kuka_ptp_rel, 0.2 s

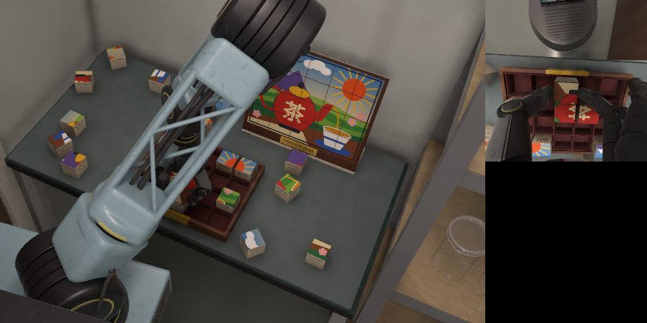R joints 45 39 45 136 -51 34 -38, 459 -32 78, -14 3 -99, 15 99 0, 40, tips 0 -33 176, 30 113 166, 0 31 178, -30 114 165. Torso joints 574. Base. Camera -281 -322 1242, 60 12 -79, 27 -96 6

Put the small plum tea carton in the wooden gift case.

PTP_REL {A1 -0.17, A2 0.24, A3 -0.17, A4 0.22, A5 -1.27, A6 -0.32, A7 1.21}
GRIP(25.4)
